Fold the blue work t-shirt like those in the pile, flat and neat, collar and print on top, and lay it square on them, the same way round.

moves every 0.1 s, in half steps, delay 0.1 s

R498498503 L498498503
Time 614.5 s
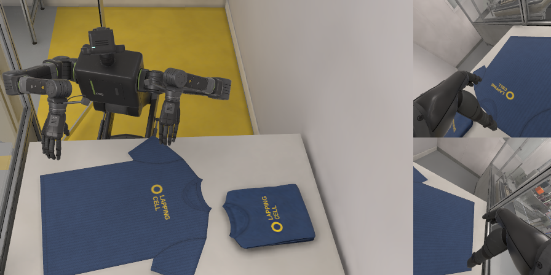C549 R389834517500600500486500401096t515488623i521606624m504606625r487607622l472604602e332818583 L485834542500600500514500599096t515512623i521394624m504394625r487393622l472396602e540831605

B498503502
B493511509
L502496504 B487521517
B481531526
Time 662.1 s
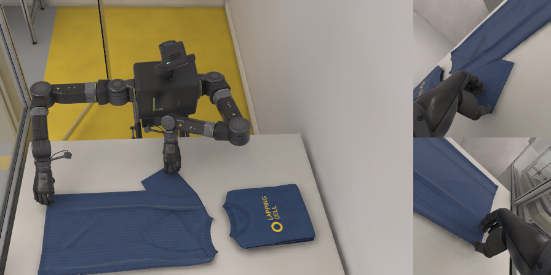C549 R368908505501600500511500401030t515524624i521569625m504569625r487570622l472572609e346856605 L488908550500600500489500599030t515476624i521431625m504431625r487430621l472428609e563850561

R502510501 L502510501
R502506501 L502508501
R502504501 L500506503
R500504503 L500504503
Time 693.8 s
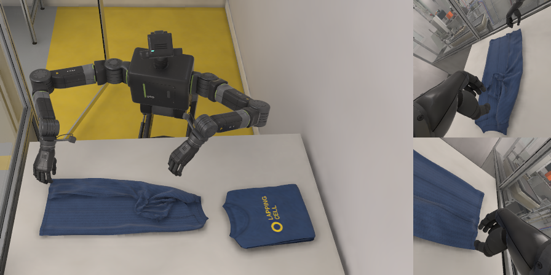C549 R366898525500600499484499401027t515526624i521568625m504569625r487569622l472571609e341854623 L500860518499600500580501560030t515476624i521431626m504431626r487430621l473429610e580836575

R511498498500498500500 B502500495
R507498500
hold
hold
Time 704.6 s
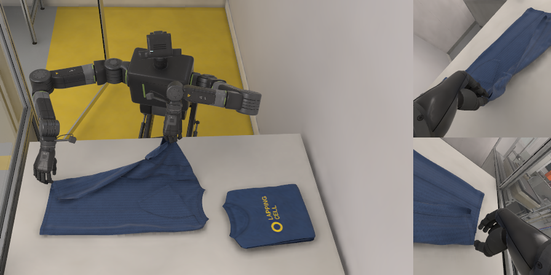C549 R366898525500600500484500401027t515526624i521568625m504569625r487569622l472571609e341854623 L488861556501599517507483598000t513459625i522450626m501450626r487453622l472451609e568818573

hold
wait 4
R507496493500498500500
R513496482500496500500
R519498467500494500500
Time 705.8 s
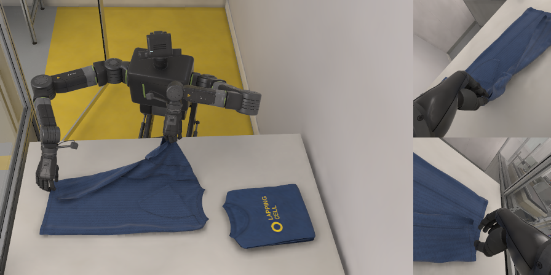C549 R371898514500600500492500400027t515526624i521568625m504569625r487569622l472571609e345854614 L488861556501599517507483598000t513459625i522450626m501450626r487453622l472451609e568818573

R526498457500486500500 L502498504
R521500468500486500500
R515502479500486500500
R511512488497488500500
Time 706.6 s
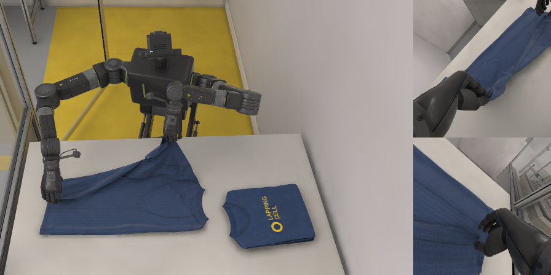C549 R377904505500600500508500400027t515526624i521568625m504569625r487569622l472571609e351857604 L488861557501599517507483598000t513459625i522450626m501450626r487453622l472451609e568818573

R502518501e501502498
R500508503
R500502503
hold
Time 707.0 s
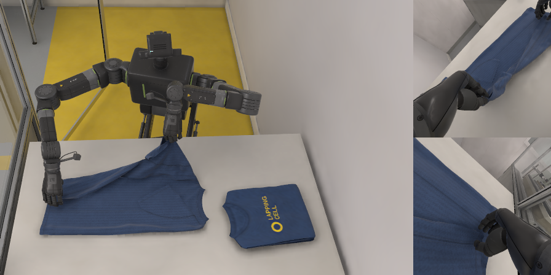C549 R377908504500600500510500401027t515526624i521568625m504569625r487569622l472571609e351858604 L488861556501599517507483598000t513459625i522450626m501450626r487453622l472451609e568818573

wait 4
Rt500504500i500496500m500495500r500494500l500495500
hold
Rt500504500i500496500m500495500r500494500l500495500
Rt500504500i500496500m500495500r500494500l500494500
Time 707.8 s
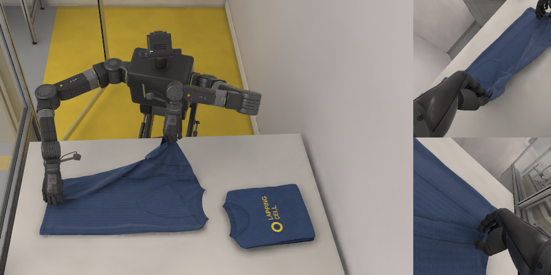C549 R377908504500600500510500401021t515529624i521565625m504565625r487565622l472567609e351858604 L488861556501599517507483598000t513459625i522450626m501450626r487453622l472451609e568818573

Ri500496500m500495500r500494500l500494500
Rt500503500i500496500m500495500r500494500l500494500
Rt500504500i500496500m500495500r500494500l501494500
Ri500495500m500495500r500494499l501494500
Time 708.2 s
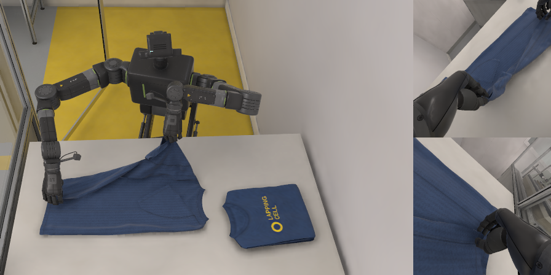C549 R377908504500600500510500401012t515532624i521560625m504559625r487557622l472560609e351858604 L488861556501599517507483598000t513459625i522450626m501450626r487453622l472451609e568818573

Rt499504500i500495500m500495500r500495499l500494500
Rt499504500i500495500m500495500
Rt500504500i500495500m500495500r500495500l500494500
Rt500505500i500495500m500494500
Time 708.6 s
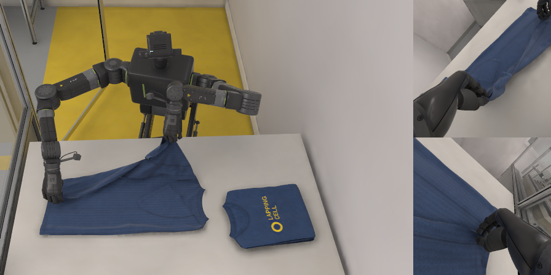C549 R377908504500600500510500401002t515537624i521555625m504553626r487551621l472553610e351858604 L488861556501599517507483598000t513459625i522450626m501450626r487453622l472451609e568818573

Rt500506500i500494499
Rt500507499i500494498
Rt501510497i499493498m501496498
Rt503523491i498487495m501492496
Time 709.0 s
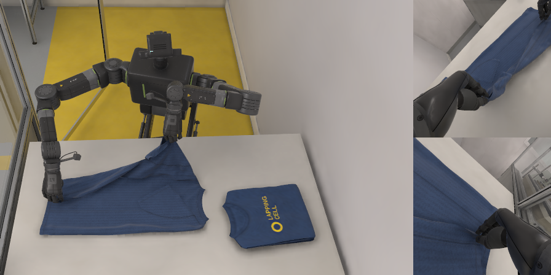C549 R377908504500600500510500401000t514538626i522551626m503550627r487547621l472549610e351858604 L488861556501599517507483598000t513459625i522450626m501450626r487453622l472451609e568818573

Rt505534484i497481492m501488494
Rt505537481i497479490m501488493
hold
hold
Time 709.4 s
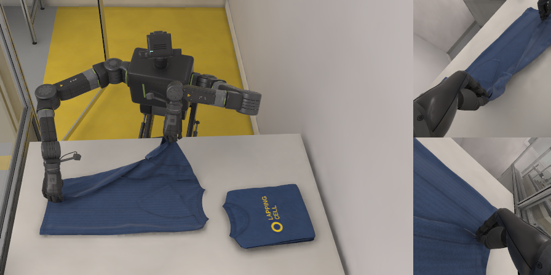C549 R377908504500600500510500401000t514540625i522549625m505549626r487547621l472549610e351858604 L488861556501599517507483598000t513459625i522450626m501450626r487453622l472451609e568818573

hold
hold
R502498501500498500500
hold
hold
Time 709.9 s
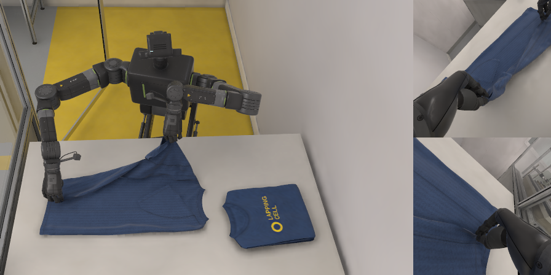C549 R377908504500600500511500401000t514540625i522549625m508550627r487547621l472549610e351858604 L488861556501599517507483598000t513459625i522450626m501450626r487453622l472451609e568818573

hold
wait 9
L502498497
R499496502 L503498490502500501500
R496496502 L503498482503500500500
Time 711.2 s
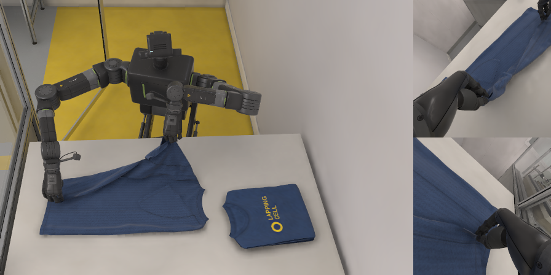C549 R377908504500600500511500401000t514540625i522549625m508550627r487547621l472549610e351858604 L488861556501599517507483598000t513459625i522450626m501450626r487453622l472451609e568818573

R496494502 L504496478
R496494502502500501500 L503496472503500500500
R493494503 L503496465
R493494503502500501500 L503498458503500500500e495506494
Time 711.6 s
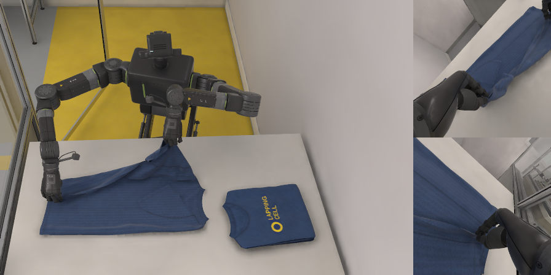C549 R376907505500600501511501401000t514540625i522549625m508550627r487547621l472549610e351858604 L488861551501598519507481598000t513459625i522450626m501450626r487453622l472451609e568819572

R493496503503500500500 L504498454503500500500e496504495
R490494503 L504496451503500500500
R490494503502500501500 L504496451504500501500
R490496503503502502500 L505500449
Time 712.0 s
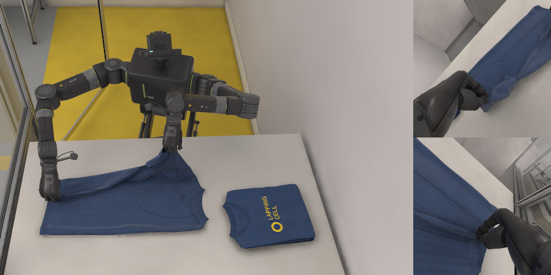C549 R374907505500600502511502401000t514540625i522549625m508550627r487547621l472549610e351858604 L489861541502598522507478597000t513459625i522450626m501450626r487453622l472451609e567821571

R493498503 L505502449504498501500
R494498501503500500500 L505504449504498501500
R492496501 L505508449504500501500
R491496499503500500500 L506514450504500498500
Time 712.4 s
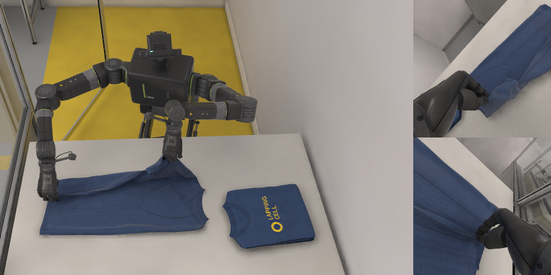C549 R372907505500600504510504401000t514540625i522549625m508550627r487547621l472549610e352858603 L489862531501597525506475596000t513459625i522450626m501450626r487453622l472451609e565823568

R491496499 L506516450504500498500
R494496498502500501500 L505520452504500501500
R493498500502500501500 L504522451504500501500e481512486
R494498498502500501500 L505526452504500501500e481512486
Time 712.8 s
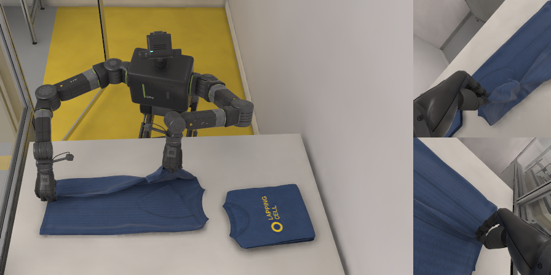C549 R370907504499600506510506401000t514540625i522549625m508550627r487547621l472549610e352858603 L490866520502596529507471595000t513459625i522450626m501450626r487453622l472451609e562826565

R494496498503500500500 L505526452504500501500
R494496498 L506528455504500501500
R494496498502500501500 L506530455506500499500
R494498498503500502500 L504530456
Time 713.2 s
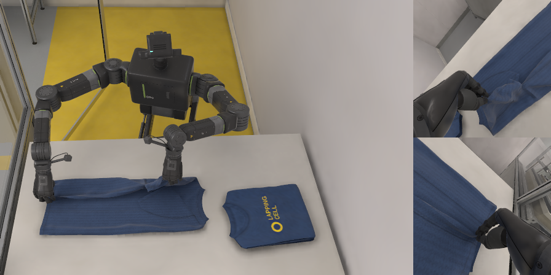C549 R369907504499600507510507401000t514540625i522550625m508550627r487547621l472549610e353858602 L491871511502594533507467594000t513459625i522450626m501450626r487453622l472451609e558829562

R494496498 L503532458503500500500
R497498498503500500500 L505536459506500499500
R498498499503500500500 L505538462506500499500
R498498499504500501500 L506542465506498499500
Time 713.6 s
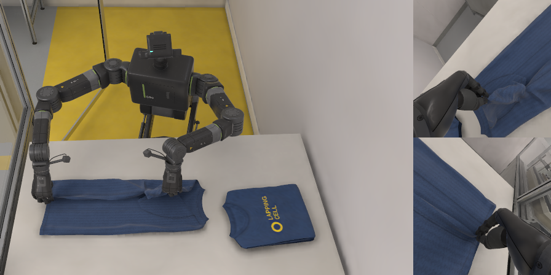C549 R368907503499600509510509401000t514540625i522550625m508550627r487547621l472549610e354857600 L491878502503593537507463593000t513459625i522450626m501450626r487453622l472451609e553833559

R497498500 L506542467504498501500
R497498500502500501500 L504542471504500501500
R499500502503500500500 L503540475
R500500500 L502536480503500500500e476514492
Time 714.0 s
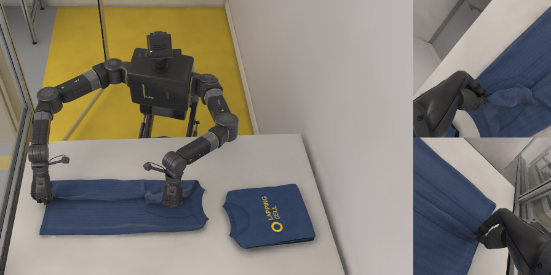C549 R367907503499599511510511401000t514541625i522550625m508550627r487547621l472549610e355857599 L492887495502592540506460591000t513459625i522450626m501450626r487453622l472451609e548839556

R500498500502500501500 L503530482503500500500e477514494
R500498500502500501500 L503524485e480514493
L504524488
L503518492502500501500
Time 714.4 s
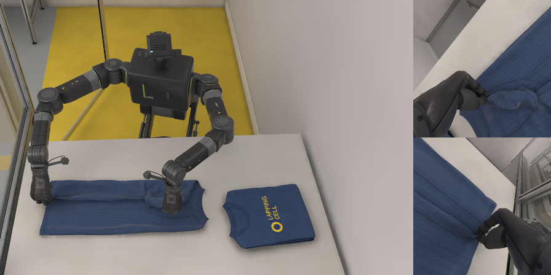C549 R366908502498599513510513401000t514541625i522550625m508550627r487547621l472549610e356857598 L492894492503591542506458591000t513459625i522450626m501450626r487453622l472451609e544842555

L504512495
R500496503502500501500
hold
R502498501
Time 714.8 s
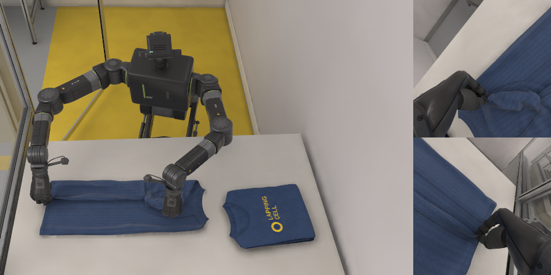C549 R366908502498599514510514401000t514541625i522550625m508550627r487547621l472549610e356857598 L492896490502591542506458590000t513459625i522450626m501450626r487453622l472451609e543843554

hold
L502498501
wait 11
L503498502501500498500
hold
L500498503500500500500
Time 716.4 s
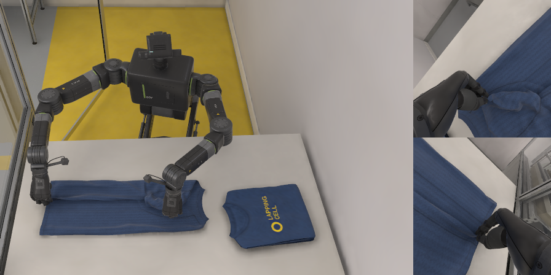C549 R366908502498599514510514401000t514540625i522550625m508550627r487547621l472549610e356857597 L492896490503590543506457590000t513459625i522450626m501450626r487453622l472451609e542844554

hold
hold
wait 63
L503502502
L503506500
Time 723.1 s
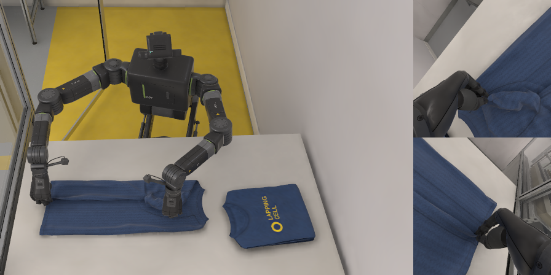C549 R366908502498599514510514401000t514540625i522550625m508550627r487547621l472549610e356857597 L492896490503590543506457590000t513459625i522450626m501450626r487453622l472451609e542844554

L504514498
L504518498
L505522496
L505522496
